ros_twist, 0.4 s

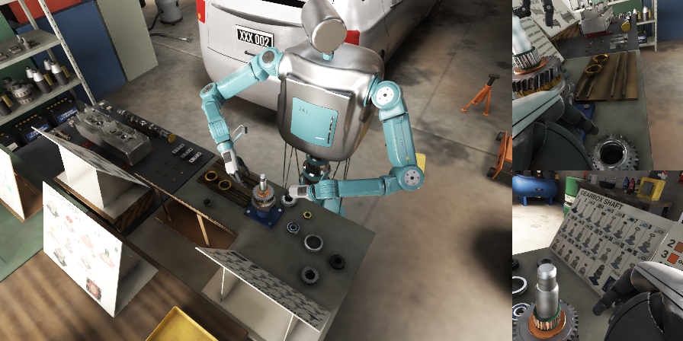R 470 -105 204, -22 44 -87, 89 45 0, 28, tips 15 17 124, 15 76 125, 7 44 74. L 339 58 74, -40 -23 -89, -50 87 0, 59, tips 15 5 125, 15 -94 127, 6 -44 74. Base. Camera 1075 396 1105, -54 -40 -74, -56 83 -4

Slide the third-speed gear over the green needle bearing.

right_twist: {linear: {x: -0.111, y: -0.155, z: -0.122}, angular: {x: 0.00, y: -0.01, z: -0.38}}
right_gripper: {position: 0.028}
right_thumb: {thumb_x: 0.000, thumb_y: 0.000, thumb_z: 0.000}
right_index: {index_x: 0.000, index_y: 0.000, index_z: 0.000}
right_middle: {middle_x: 0.000, middle_y: 0.000, middle_z: 0.000}
left_twist: {linear: {x: 0.001, y: -0.011, z: -0.011}, angular: {x: 0.01, y: -0.02, z: -0.03}}
left_gripper: {position: 0.059}
left_thumb: {thumb_x: 0.000, thumb_y: 0.000, thumb_z: 0.000}
left_index: {index_x: 0.000, index_y: 0.000, index_z: 0.000}
left_middle: {middle_x: 0.000, middle_y: 0.000, middle_z: 0.000}
cmd_vel: {linear: {x: 0.000, y: 0.000}, angular: {z: 0.000}}
